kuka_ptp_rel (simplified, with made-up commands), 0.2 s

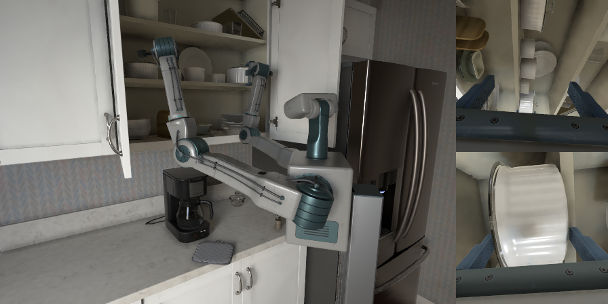R joints 105 32 87 -23 -96 79, 464 -655 905, 58 -82 0, 0 1 -100, 110. L joints 105 -10 63 54 -80 81, 657 -45 907, 47 -88 0, 0 0 100, 110. Torso joints 927. Camera 86 943 712, 30 -94 -17, -95 -30 -1

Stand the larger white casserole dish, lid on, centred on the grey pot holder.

R: PTP_REL {A1 0.09, A2 0.18, A3 -0.71, A4 0.18, A5 0.54, A6 0.17}
R: GRIP(69.5)
